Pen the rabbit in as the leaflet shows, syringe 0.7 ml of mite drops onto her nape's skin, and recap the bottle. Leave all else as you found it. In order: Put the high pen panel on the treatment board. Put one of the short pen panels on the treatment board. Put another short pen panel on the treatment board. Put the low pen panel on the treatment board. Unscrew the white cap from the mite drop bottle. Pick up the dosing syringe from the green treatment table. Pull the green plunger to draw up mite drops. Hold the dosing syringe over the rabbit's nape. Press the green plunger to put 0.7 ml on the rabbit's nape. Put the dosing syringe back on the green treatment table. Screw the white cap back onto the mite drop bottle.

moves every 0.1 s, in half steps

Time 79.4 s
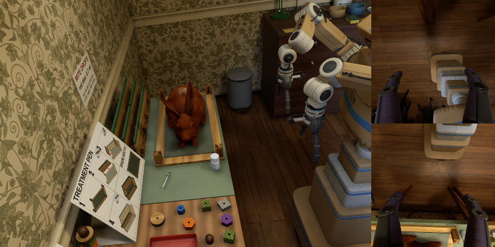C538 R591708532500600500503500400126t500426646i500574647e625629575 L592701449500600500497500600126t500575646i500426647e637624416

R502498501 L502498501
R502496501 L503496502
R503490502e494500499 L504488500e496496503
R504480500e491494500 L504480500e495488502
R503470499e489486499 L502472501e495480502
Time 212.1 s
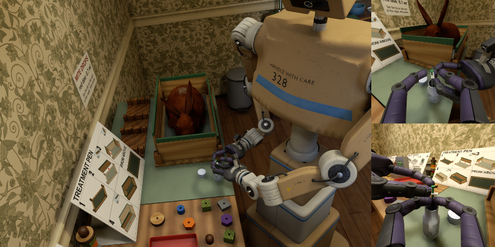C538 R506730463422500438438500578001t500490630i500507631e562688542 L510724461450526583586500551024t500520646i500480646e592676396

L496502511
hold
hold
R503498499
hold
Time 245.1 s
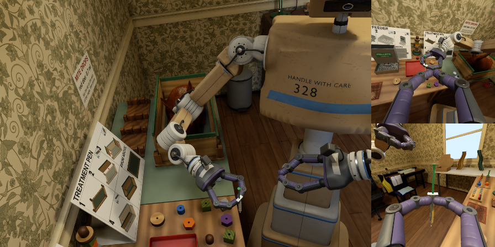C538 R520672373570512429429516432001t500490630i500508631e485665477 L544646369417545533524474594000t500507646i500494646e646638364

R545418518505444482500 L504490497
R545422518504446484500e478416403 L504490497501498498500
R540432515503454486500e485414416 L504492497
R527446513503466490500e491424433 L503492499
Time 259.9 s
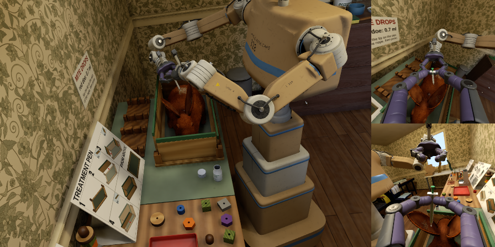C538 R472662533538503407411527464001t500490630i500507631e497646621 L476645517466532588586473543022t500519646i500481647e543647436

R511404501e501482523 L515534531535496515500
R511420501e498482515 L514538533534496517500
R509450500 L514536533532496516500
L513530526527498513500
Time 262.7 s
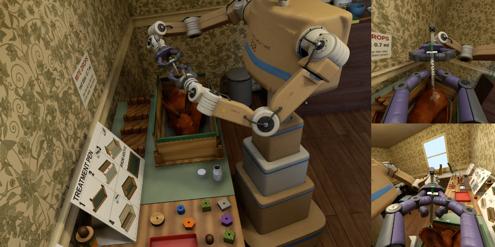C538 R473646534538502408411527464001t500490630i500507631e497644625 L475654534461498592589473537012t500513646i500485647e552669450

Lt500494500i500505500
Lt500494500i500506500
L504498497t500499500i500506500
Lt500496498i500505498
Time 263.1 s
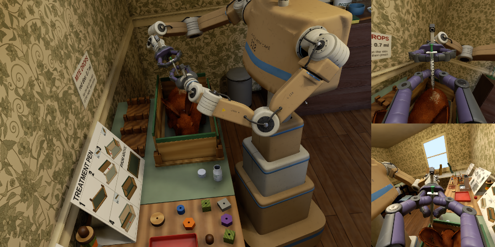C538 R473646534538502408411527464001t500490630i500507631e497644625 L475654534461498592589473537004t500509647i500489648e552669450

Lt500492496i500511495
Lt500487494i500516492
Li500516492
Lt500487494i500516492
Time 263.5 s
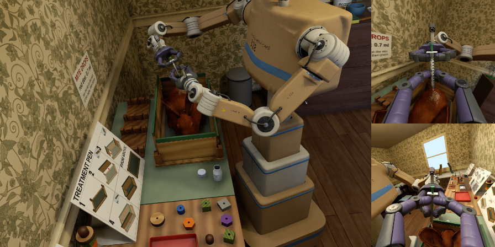C538 R473646533538502408411527464001t500490630i500507631e497644625 L475654534461498592589473537001t500508646i500491647e552669450

hold
hold
hold
hold
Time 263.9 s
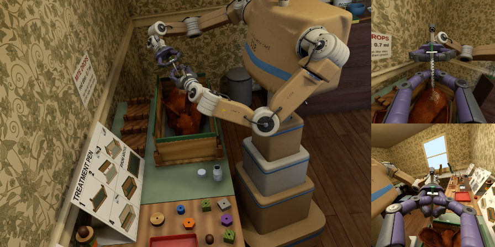C538 R473646533538501408411527464001t500490630i500507631e497644625 L475654534461498592589473537000t500508646i500491647e552669450

hold
hold
Lt500494498i500508497
Lt500499500i500501500
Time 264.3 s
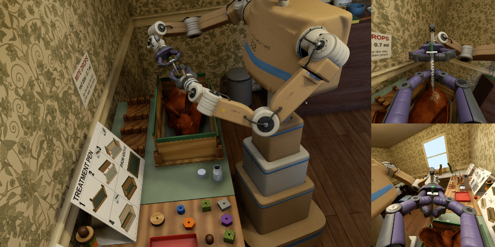C538 R473646533538501408411527464001t500490630i500507631e497644625 L475654534461498592589473537001t500508646i500491647e552669450

Lt500502500i500498500
Lt500504499i500496499
Lt500504499i500496499
hold
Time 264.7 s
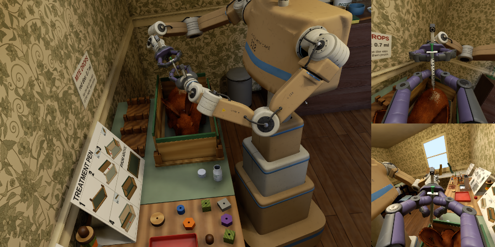C538 R473646534538502408411527464001t500490630i500507631e497644625 L475654534461498592589473537008t500512646i500487646e552669450

Lt500502500i500499500
hold
Lt500501500
hold
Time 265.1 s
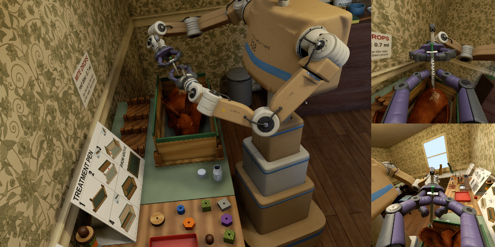C538 R473646534538502408411527464001t500490630i500507631e497644625 L475654534461498592589473537012t500514646i500486646e552669450

L504496497
L506496494
hold
hold
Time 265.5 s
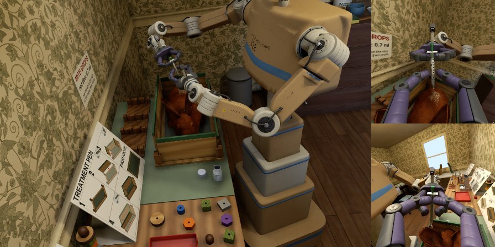C538 R473646534538502408411527464001t500490630i500507631e497644625 L475654534461498592589473537012t500515646i500486646e553669449

hold
Lt500495500i500504500
hold
Lt500495500i500504500
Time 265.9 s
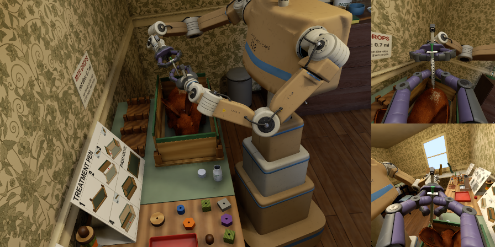C538 R473646534538502408411527464001t500490630i500507631e497644625 L475654534461498592589473537006t500511646i500489646e553669450

Li500504500
Lt500498499i500503499
Lt500495497i500508496
Lt500493497i500509496
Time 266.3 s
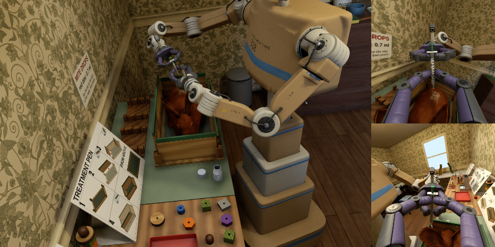C538 R473646534538502408411527464001t500490630i500507631e497644625 L475654534461498592589473537004t500510646i500490646e553669449

Li500509496
hold
hold
hold
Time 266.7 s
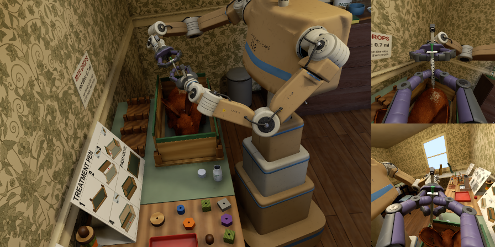C538 R473646534538502408411527464001t500490630i500507631e497644625 L475654534461498592589473537003t500510646i500490646e553669450

Rt500506496i500489492
hold
hold
Rt500503498i500494496
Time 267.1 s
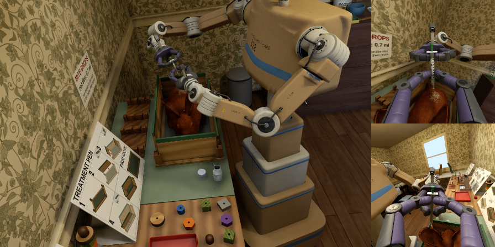C538 R473646533538502408411527464001t500490630i500507631e497644625 L475654534461498592589473537003t500510646i500490646e553669450

Rt500500501i500499500
Rt500498500i500502500
Rt500495500i500504500
Rt500489500i500512500
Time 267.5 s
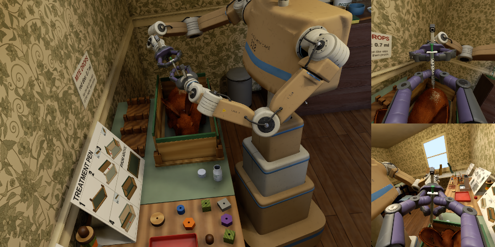C538 R473646534538502408411527464005t500488630i500509631e497644625 L475654534461498592589473537003t500509646i500490646e553669450

Rt500486501i500517500
hold
Rt500494500
Rt500498499
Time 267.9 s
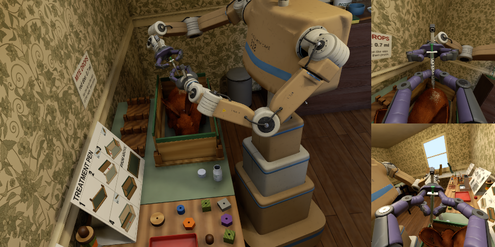C538 R473646534538502408411527464034t500474631i500524631e497644625 L475654534461498592589473537003t500509646i500490646e553669450

Rt500500499
hold
hold
hold
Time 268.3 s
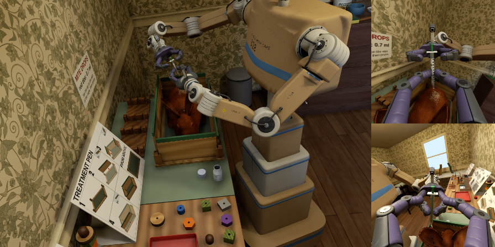C538 R473646534538502408411527464035t500474630i500526631e497644625 L475654534461498592589473537003t500509646i500490646e553669450

hold
hold
hold
R503496504
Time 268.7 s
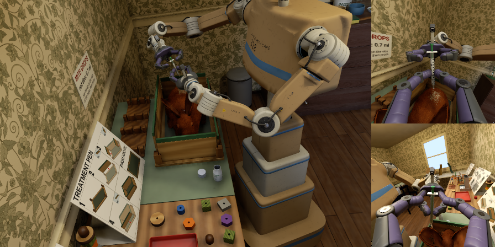C538 R473646534538502408411527464035t500474630i500526631e497644625 L475654534461498592589473537003t500509646i500490646e553669450

R500496512
R493496526
R486496542
R483496552
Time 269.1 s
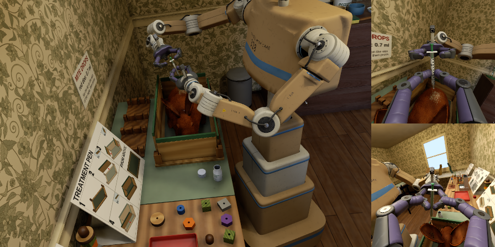C538 R470646539538501408411527464035t500474630i500526631e497641627 L475654534461498592589473537003t500509646i500490646e553669450

R484496553e493450517
R489494540e494458510
R498494520e495474502
Re496492495
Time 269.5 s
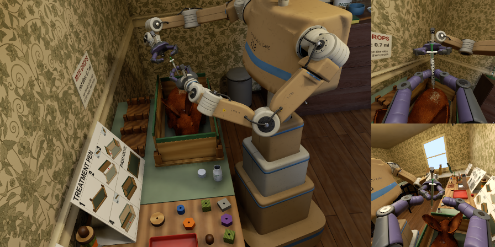C538 R467646548538501407411527464035t500474630i500526631e496634630 L476654534461498592589473537003t500509646i500490646e553669450

R506498497
L504498497
hold
hold
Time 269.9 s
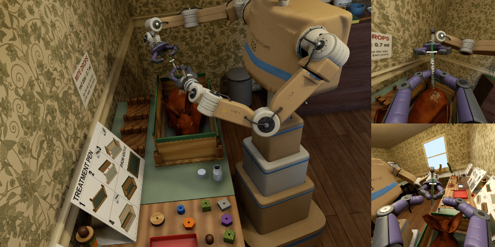C538 R467646547538502408411527464035t500474630i500526631e496634630 L475654534461498592589473537003t500509646i500490646e553669449

B501500496
B504499484
B509497467
B513496451
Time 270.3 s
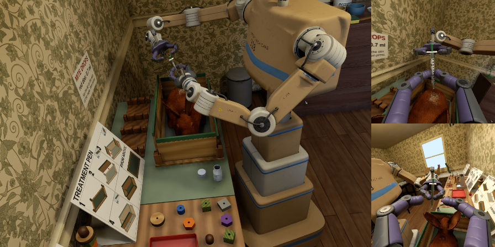C538 R466646553534502406409527468035t500474630i500526631e499633634 L474654538466498594591473533003t500509646i500490646e547669451

B515495439
B517494432
R508494498499500502500 B518494430
B516495437
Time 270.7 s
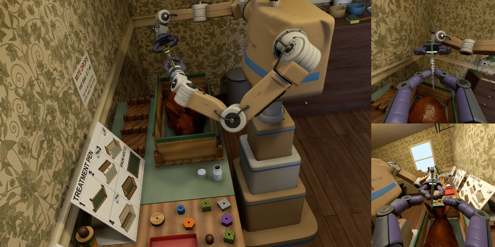C538 R464646575516501401405527485035t500474630i500526631e512634648 L469654560483498599595473516003t500509646i500490646e526669460

R506496494 B514495446
B511496460
B506498478
hold
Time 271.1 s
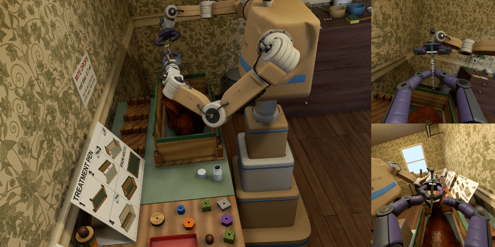C538 R465646590504501400404526496035t500474630i500526631e521634657 L468654574495498600596473505003t500509646i500490646e513669468

hold
hold
hold
hold
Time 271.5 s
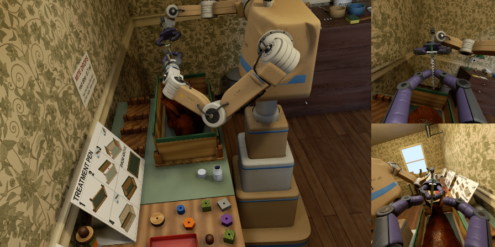C538 R465646589504501400404526496035t500474630i500526631e521634657 L469654573495498600596473504003t500509646i500490646e513669468

hold
hold
R510496494503496511500t500498500i500502500 L497494464500510504500
R515496494506492522500t500492501i500507501 L489494430499520511500
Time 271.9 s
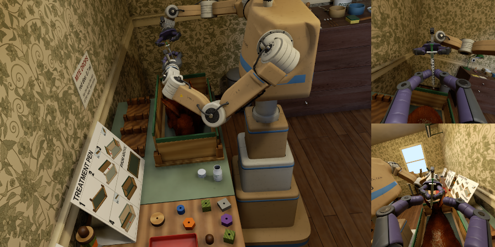C538 R466646589505502400403524495036t500474630i500526631e521633657 L469654571497498600597474502003t500509646i500490646e512668467

R516496493508488534500t500493501i500507501 L482492401497528514500
R521496491510484544500 L481494386495532518500
R527496492511480554500 L483498378490534517500
R531496494512476561500 L489502380488532518500e446376454
